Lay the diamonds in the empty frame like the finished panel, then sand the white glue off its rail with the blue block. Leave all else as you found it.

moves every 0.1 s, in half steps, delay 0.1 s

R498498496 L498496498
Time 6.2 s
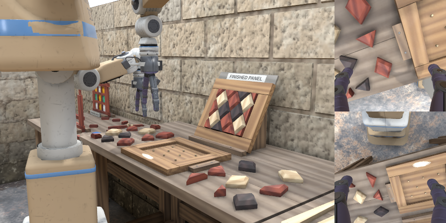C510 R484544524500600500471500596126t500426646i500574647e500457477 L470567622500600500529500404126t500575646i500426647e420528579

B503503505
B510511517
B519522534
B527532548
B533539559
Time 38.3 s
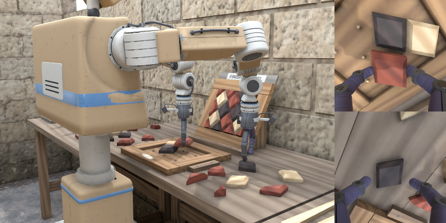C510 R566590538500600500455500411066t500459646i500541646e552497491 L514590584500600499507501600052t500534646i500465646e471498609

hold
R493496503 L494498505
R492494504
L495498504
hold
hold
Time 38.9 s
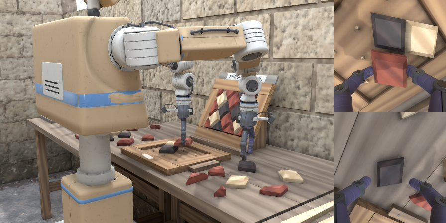C510 R566590538500600500455500411066t500459646i500541646e552497492 L514591584500600499507501600052t500534646i500465646e471498610

R497500501t500499500i500501500 L497498501
R497508501 L497508501
R496520502500502500500 L497518501
R496530502 L497524501
R494534501 L496524499
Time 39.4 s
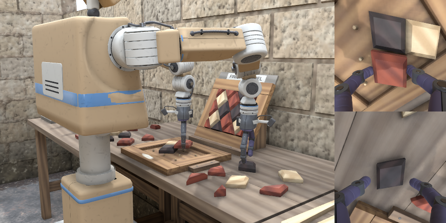C510 R566594539499600500454500411067t500458646i500542646e551500493 L514594584500600499507501600052t500534646i500465646e472501609

R496528499 L497518501501498498500
R497520501 L496512499
R498510499 L496506499
hold
hold
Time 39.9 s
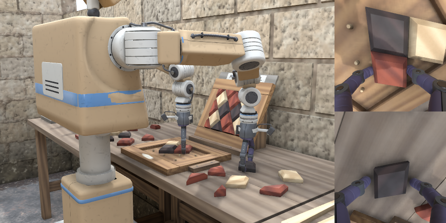C510 R566600539500600500454500411067t500458646i500542646e551503494 L514598584500600500506500600052t500534646i500465646e472503608

hold
R496496499501500498500t500505500i500495500 Lt500495499i500507499
R496498499 Lt500501500i500501500
Rt500505500i500495500 L497496501t500502500i500498500
Rt500505500i500495500 L497494501t500504500i500496500
Rt500505500i500495500 L497490501t500505500i500494500
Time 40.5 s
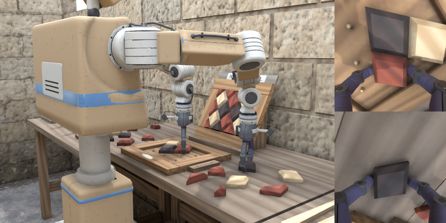C510 R566600539500600500454500411056t500464646i500536646e551503493 L514597584500600500506500600057t500537646i500463647e472503608

Rt500501500i500499500 L496484499i500496500
R496490499t500503499i500495499 L494470501
R496482499t500506499i500490499 L491456503
R497462501t500509498i500486497 L477456513501494503500
R494446501 L456464528499486504500e481466538
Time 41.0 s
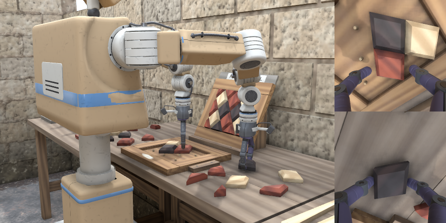C510 R566596539500600501454501411053t500465646i500534646e551501493 L512590586500600500505500600065t500541646i500459647e470498612

R484446506498508499500t500510498i500486497 L429478546498476506500e466468564
R468456515498520499500 L405488561499468509500e452480576
R442470528500538500500e490486522 L392496569500464510500e442484581
R419480544500556500500e482482541 L387496573499462509500e429486585
R402492551499566502500e473492557 L385500572498460511500e421498584
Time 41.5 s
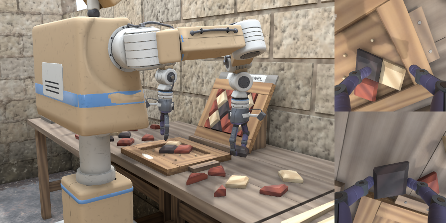C510 R555587545501600500432501427052t500465646i500534646e550495496 L488587601494600499476500597065t500541646i500459647e456491632

R395496557499572502500e465498566 L388504571495460511500e413504576
R392500559500576500500e461502570 L388508571495462511500
R390502558502578501500e455506569 L391508571496462509500
R391506556502576501500e450510570 L401508563497466508500
R398508554502574501500e441510571 L417508550497472508500
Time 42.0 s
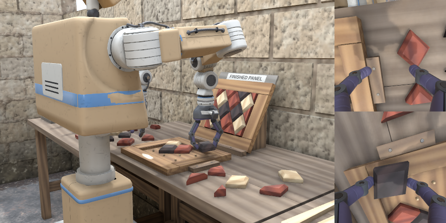C510 R527588560501600500401501485052t500465646i500534646e539495514 L460589620488599491445501583065t500541646i500459647e429493651

R406508549502568501500e440516566 L446504533498482506500e443508519
R420508539502558501500e449522550 L471504517499490504500
R448506523501538503500e466518532 L488500504
R474498514502522501500e479502520
R489502502e490498510
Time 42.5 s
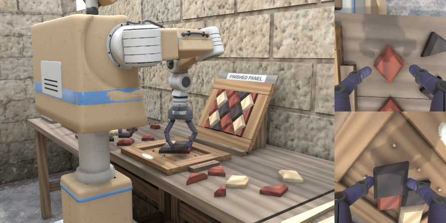C510 R509590570500600500404500529052t500465646i500534646e528498525 L452590625486598489437500578065t500541646i500459647e421494653

R497498498500502500500e495500504 L499498497
R499494497
hold
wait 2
R501498496 L501498496
R502498494 L503498492
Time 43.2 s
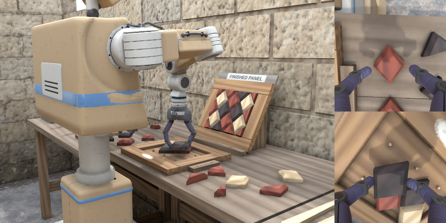C510 R509590570500600500404500530052t500465646i500534646e527498525 L452590625486598489437500578065t500541646i500459647e421494653

R502498494
L501496496
hold
hold
R501508496 L499508497t500506500i500494500
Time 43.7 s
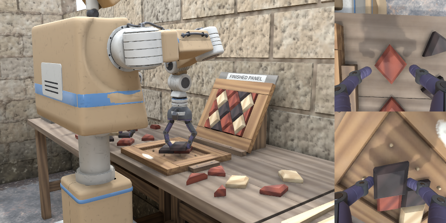C510 R509590570500600500404500529052t500465646i500534646e528498525 L452590624486598489437500578065t500541646i500459647e422494653

R501520496 L499520497t500510500i500491500
R499526497 L498532499501500498500t500508500i500492500
R499524497 L498536499
R499518497 L499532497
R499512497 L499522497
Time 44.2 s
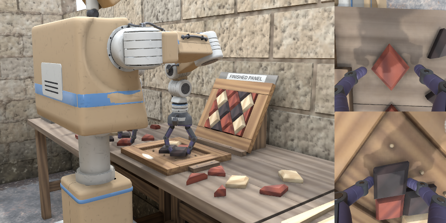C510 R509597570500600500404500530052t500465646i500534646e527502525 L452599624486598489437500578083t500550646i500451647e423500653

L499508497
R499500497
hold
hold
Rt500507499i500490498 L499498497t500493500i500505500
Rt500502500i500496500
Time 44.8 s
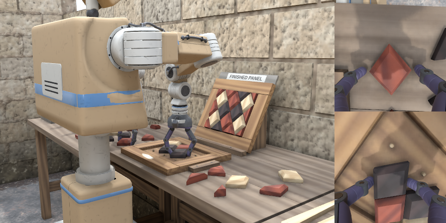C510 R509598570500600500404500529053t500465646i500534646e527503526 L452600624487599489437500578081t500549646i500451646e423501653

Rt500499500i500501500 Lt500495500i500505500
Rt500497500i500503500 Lt500499500i500505500
Rt500495500i500505500 Li500505500
Rt500495500i500505500 Lt500499500i500505500
Lt500496500i500505500
Li500501500
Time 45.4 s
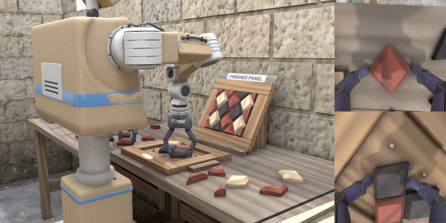C510 R509598570500600500404500529065t500459646i500540646e527503526 L453600624487599489437500578071t500544646i500456646e423501653

Lt500498500i500504500
Lt500499500
L499496497
R501492496 L499492497i500505500
R501484496 L499482497
R501470496 L499462497
R502458494 L502446494
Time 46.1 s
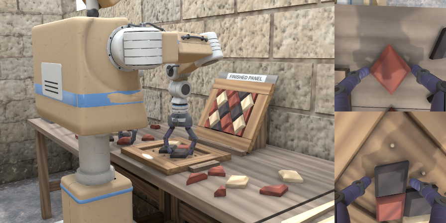C510 R510595570500600500404500529066t500459646i500541646e528501525 L452597625487599489437500578070t500544646i500457646e422499653

R519458484 L507446486
R540466467500498500500 L519452472500502500500e524468490
R569478448500494500500 L540468445
R591486434500492500500 L560482423499504502500
R604492426500490500500 L572492406
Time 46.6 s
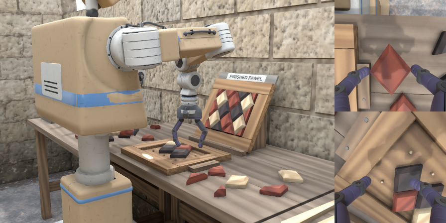C510 R523587561500600500403500526066t500459646i500541646e539495514 L460587615487599490438500579070t500544646i500457646e433493649

R609492422500490500500e555484419 L577496398500504500500
R606494423500490500500e542482425 L577500398500504500500
R609496422498492499500 L576504397498504499500
R608500424498492499500 L575506398498504499500e585514415
R609500422500490500500 L576506400499504497500e578508403
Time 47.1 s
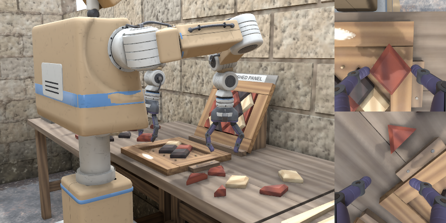C510 R553587541500600500402500518066t500459646i500541646e551492493 L481588588485598490441500581070t500544646i500457646e459495630

R609504422500490500500 L571508408499504497500
R608506424498490499500 L558508423499504497500
R609506427499490497500 L537506450
R606504427499492497500 L516502477
R593504435499492497500e503530492 L502500494
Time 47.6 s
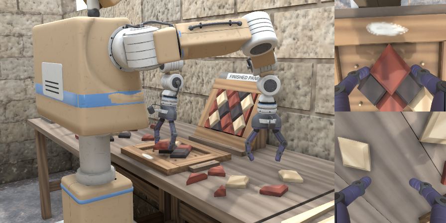C510 R582589520499600500400499509066t500459646i500541646e554493480 L495590571486598490443500582070t500544646i500457646e470498612

R576504446499492497500e501536503 L498498499
R550502462
R525498481
R506498495498498499500
hold
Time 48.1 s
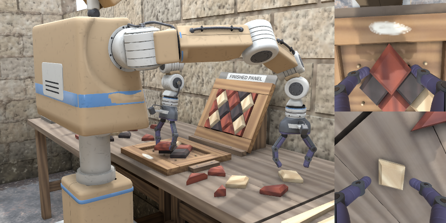C510 R595590512500600500400500505066t500459646i500541646e554498481 L495590570486599490443500582070t500544646i500457646e470498612

hold
hold
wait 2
R493496500 L496498502
R491496503 L492498504
hold
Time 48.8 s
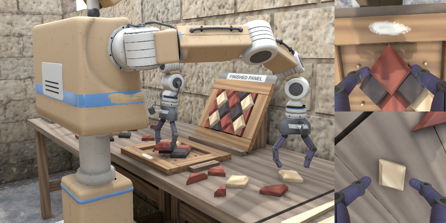C510 R595590512500600500400500505066t500459646i500541646e554498481 L495590571486599490443500582070t500544646i500457646e470498612

hold
R494496498
hold
Rt500499500i500501500 L497498501
R494506501 L497508501
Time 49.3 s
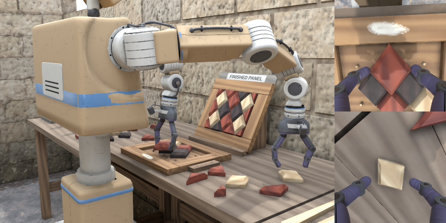C510 R594590512500600500400500505066t500459646i500541646e554498481 L494590571486599490443500582070t500544646i500457646e470498613

R493518500500502500500 L497516501500502500500
R493530500 L498520499
R494534498 L498518499500500500500
R496530499501500498500
R496520499
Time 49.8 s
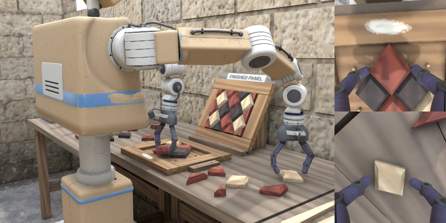C510 R594597512500600500400500506067t500458646i500542646e554503482 L495595571486598490444500583070t500544646i500457646e471501611

R496508499
hold
hold
R496498499t500505500i500495500 Li500503500
Lt500499500i500501500
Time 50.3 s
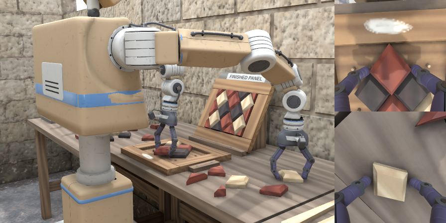C510 R594600512500600500400500506067t500458646i500541646e554504482 L495595571486598490444500583070t500544646i500457646e470501611

R496498499t500505500i500495500 Lt500501500i500499500
Rt500505500i500495500 L497496501t500504500i500497500
Rt500505500i500495500 L497492501t500506500i500495500
Rt500500501i500499500 L497488501i500495500
R496490499t500502500i500495500 L496480502t500502500
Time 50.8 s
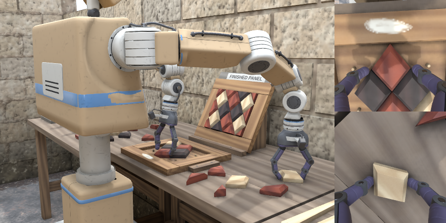C510 R594600512500600500400500506055t500465646i500536647e554504482 L495594571486598490444500583079t500549646i500453647e470500612

R496482499t500506499i500490499 L494474505
R496464499t500510498i500486498 L484474520501504498500
R492448502 L469476542501510498500
R482444509499508502500t500511498i500486497 L453482572501514498500
R467454523499518502500 L438488593502518497500e449476574
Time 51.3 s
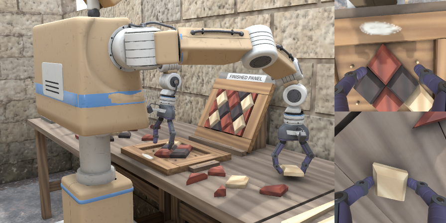C510 R594592513500600500400500506053t500465646i500534647e555498480 L491589577487599491448500585082t500550646i500451647e465496621

R439468546500536500500 L429490611503522495500e433472583
R411482565500552500500t500510498 L427492613503522495500
R395488578500564500500e495502528 L427494613502522497500
R390492587500570500500e488492553 L427494613502522497500
R387498587502572501500e483490564 L427498613502522497500
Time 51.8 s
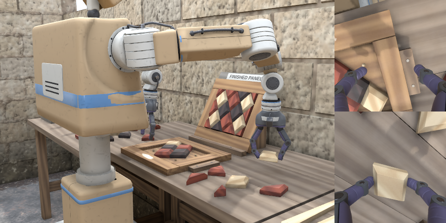C510 R574587528501600500412501547052t500465646i500534647e554496484 L473587606490599496465501594082t500550646i500451647e443490643

R387500587501572503500e478496575 L427500613503522495500
R385502586501572503500e471504582 L427502613503522495500
R384504588502572501500e459506588 L427502613503524495500
R384506588500574500500e452508595 L427504613502524494500
R391506585500572500500e442512596 L429504611502522494500
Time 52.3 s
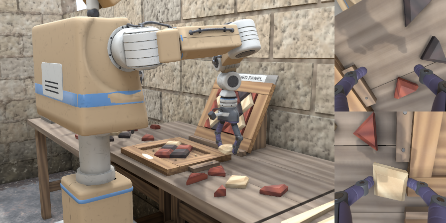C510 R544588552501600500459501591052t500465646i500534647e544496506 L454588637495600499485501599082t500550646i500451647e412490654

R404506577502564501500e439512582 L431504611503522495500e402524508
R418508560502554501500e444512568 L432506606502522497500
R444504539502536501500e458504547 L436504597502520497500
R470502518502520501500e474502524 L448502583502518497500
R491498506 L465500554502512497500e473516496
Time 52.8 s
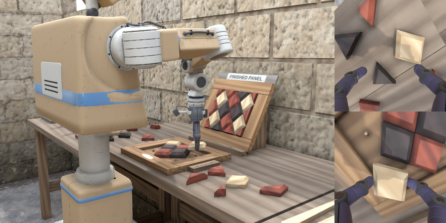C510 R523590569500600499504501600052t500465646i500534647e532498521 L437590665499600499504501600082t500550646i500451647e390495654

L484498528503506499500e490512500
R501498496 L493498507
hold
hold
hold
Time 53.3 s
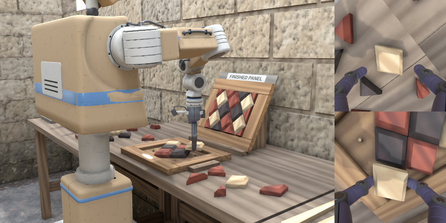C510 R523590570500600500506500600052t500465646i500534647e532497521 L433591671500600500508500600082t500550646i500451647e388497654

hold
hold
R501496496 L502496497
R505498493 L505494493
hold
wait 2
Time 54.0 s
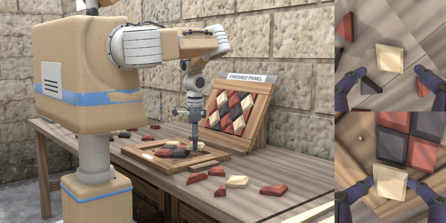C510 R523590569500600500506500600052t500465646i500534647e532497521 L434590671500600500508500600082t500550646i500451647e389497654

R496500495501500491500 L498508496t500494500i500505500
R496504495502500487500 L498520496
R498510496502500489500 L498530496i500505500
R499514497501500496500 L499534497i500503500
R499520497 L499528497t500499500i500502500e511522502
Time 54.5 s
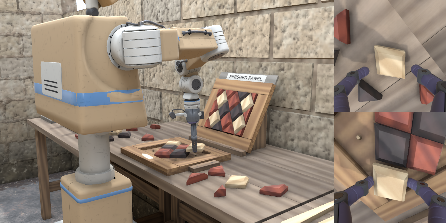C510 R523593569506600501506499600052t500465646i500534647e531499522 L434597671500600500508500600071t500544646i500456647e390499655

R499522497 L499520497t500500499i500504500e506518499
R498520496 Lt500496500i500510500e504508501
R498514496 Lt500499500i500501500
L499496497i500497500
hold
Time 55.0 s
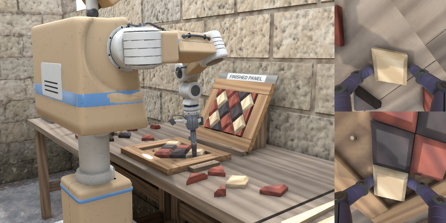C510 R523598569507600500506499600052t500465646i500534647e530502523 L434600671500600500508500600065t500542646i500460647e391501655

hold
Li500499500
Rt500507499i500489498 Lt500495500i500505500
Rt500503500i500496500 L499498497
Rt500499500i500501500 L499500497t500495500i500505500
Rt500497500i500503500 Lt500495500i500505500
R499496497t500495500i500505500 Lt500495500i500505500
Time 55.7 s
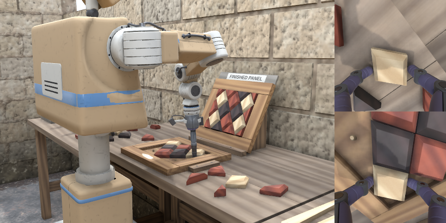C510 R523598569507600500506499600055t500464646i500536647e530502523 L434600671500600500508500600058t500537646i500463647e391501655

R499490497t500494500i500505500 L499496497501502498500t500495500i500505500
R499484497t500497500i500503500 Lt500498500i500504500
R501470496t500497500 L499492497500500500500t500495499i500509499
R501456491500498500500 L499484497t500492498i500514497
R508456474499488502500t500499500 L499464497t500491498i500514497
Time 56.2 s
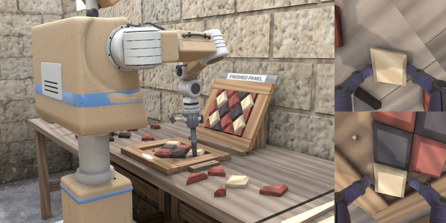C510 R523593569507600501506499600065t500459646i500540647e532498522 L434600671500600500509500600053t500534646i500464647e390501655

R518464452499476502500t500501500 L502448494t500490498i500515497
R532478422501460503500t500501500e553468437 L507446483
R541486397501448503500 L517454468
R549492383498440503500 L535468439
R551496380498436503500 L551480411
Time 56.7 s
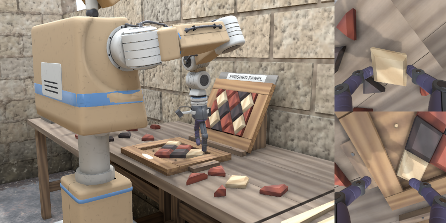C510 R531587551505600503474499597065t500459646i500540647e546491502 L436589667500600500509500600052t500534646i500465646e390497654

R549502379498436503500 L561490394e562488509
R547504382496436502500 L567492388e583486506
R548508380494436501500 L569494382e602490500
R549508383496436502500 L569496382498498499500e608494494
R545508392496442502500e508514396 L568500384e619500482
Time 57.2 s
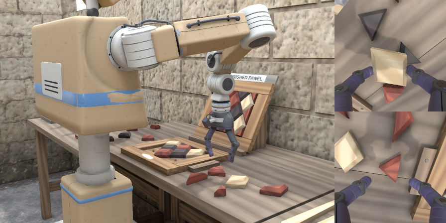C510 R544588520501600502425500566065t500459646i500540647e554488472 L453587639500600501509499600052t500534646i500465646e411495655

R538506410497450501500e503522410 L570502381e629500467
R523508438497466501500e499524441 L570504381
R512502469497482501500e499516473 L568504384e627498442
R502500489 L564506389e619492429
L567506388498498499500e612500419
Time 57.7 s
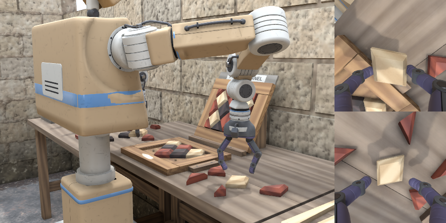C510 R551590503499600500408499539065t500459646i500540647e555493457 L472588608500600501508499600052t500534646i500465646e445494642

L559506397e590508421
L547504414
L531502444
R497496501 L514502473
L504500491
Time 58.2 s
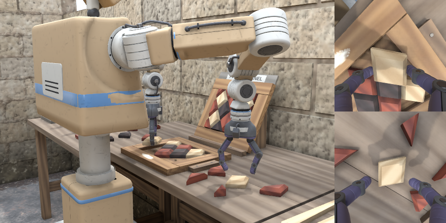C510 R551590503499600500408499539065t500459646i500540647e555493457 L485590586500600500507500600052t500534646i500465646e462496627

hold
hold
hold
hold
hold
R495496504 L493498503
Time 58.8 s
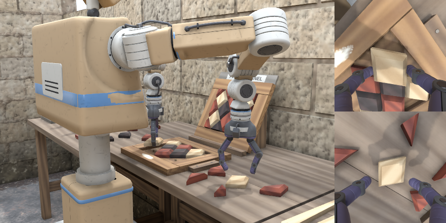C510 R551590503499600500408499539065t500459646i500540647e555493457 L485590586500600500507500600052t500534646i500465646e462496626

L492498504
hold
hold
hold
R496508499t500498500i500502500 L497510501
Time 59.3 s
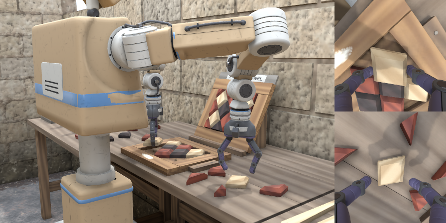C510 R551590504499600500408500539065t500459646i500540647e555493458 L485590586500600500507500600052t500534646i500465646e461496627

R494520501 L497520501
R496530502 L497526501500498500500
R498534503501500498500 L497524501
R497530501 L497520501
R496520499 L498514499
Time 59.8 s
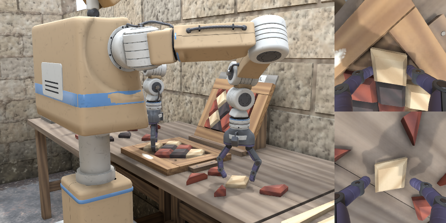C510 R551598504500600500408500539068t500457646i500542647e555498460 L485597586500600500506500600052t500534646i500465646e462501626

R497508501 L497506501
hold
hold
hold
R497498498t500505500i500495500 Lt500495499i500507499
R497500498498498499500 Lt500500501i500501500
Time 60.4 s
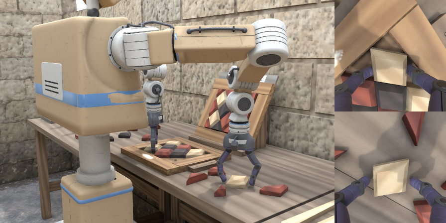C510 R551600504500600500408500539067t500458646i500541647e555499460 L485598586500600500506500600053t500534646i500465646e462501626

R497500501t500505500i500495500 Lt500502500i500498500
Rt500505500i500495500 L497496501t500504500i500496500
Rt500505500i500495500 L497492501t500506499i500494500
Rt500505500i500495500 L498484499
R497490501t500502499i500497499 L497470501i500498500
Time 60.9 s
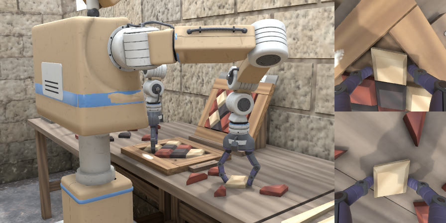C510 R551600504500600500408500538055t500465646i500536647e555499460 L485596586500600500506500600064t500540646i500459647e462501626

R497482501t500505499i500491498 L492456504t500503500
R496464499t500508498i500486497 L476458517501500503500t500501500
R494448501t500509498 L458468537
R488444511t500510498i500486497e497464508 L432478560499500504500t500499500
R476454527i500486498 L410486581500500507500
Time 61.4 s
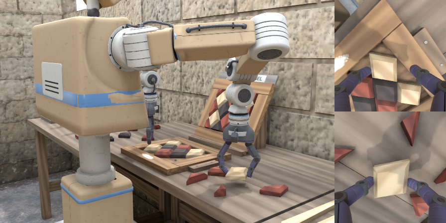C510 R550591504500600500408500538053t500466646i500535646e555493459 L477588594498600500506500600066t500542646i500459647e454494635

R455468552500498500500 L397492594502500508500e406484574
R433482576500496500500 L393494599502500508500
R419492590499494502500 L392498598502500508500
R414496596 L392500598500500510500
R412500597502496501500e471504623 L393504596500500510500
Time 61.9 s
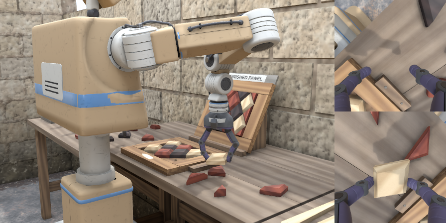C510 R533587524500600499406500535052t500466646i500535647e553491483 L449587619492600500506500600066t500541646i500459647e423493653

R410504599503494499500e457506626 L392506598502500508500
R414506596 L396506596502500508500
R415508595502494501500 L397506594502500508500
R422508585 L405506585502500508500
R435508570502496501500 L421506569503500507500
